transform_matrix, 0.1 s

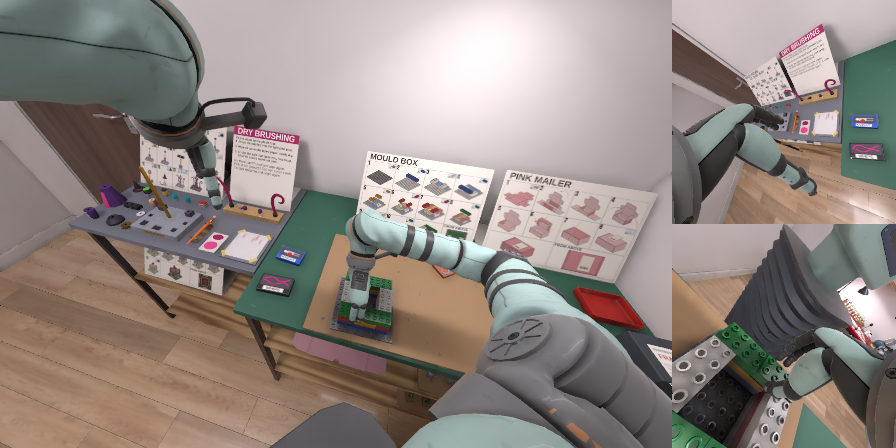R 305 -251 86, 0 0 -100, -73 68 0, 33, tips 12 15 105, 18 61 106, 3 62 105. L 475 -44 397, 0 0 -100, -100 0 0, 81, tips 13 10 103, 18 -89 104, 3 -90 105. Base. Camera 121 -47 599, 62 -41 -67, -52 -85 5
right matrix: -0.679 -0.734 0.001 0.305 -0.734 0.679 -0.004 -0.251 0.003 -0.003 -1.000 0.086; gripper: 0.033; thumb: 0.012 0.015 0.105; index: 0.018 0.061 0.106; middle: 0.003 0.062 0.105
left matrix: 0.000 -1.000 0.000 0.475 -1.000 0.000 0.002 -0.044 -0.002 0.000 -1.000 0.397; gripper: 0.081; thumb: 0.013 0.010 0.103; index: 0.018 -0.089 0.104; middle: 0.003 -0.090 0.105
base: 0.000 0.000 0.000

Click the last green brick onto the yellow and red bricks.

right matrix: -0.679 -0.734 0.000 0.298 -0.734 0.679 -0.003 -0.234 0.002 -0.002 -1.000 0.093; gripper: 0.039; thumb: 0.013 0.013 0.105; index: 0.018 0.065 0.106; middle: 0.003 0.063 0.105
left matrix: 0.000 -1.000 0.000 0.475 -1.000 0.000 0.001 -0.044 -0.001 0.000 -1.000 0.397
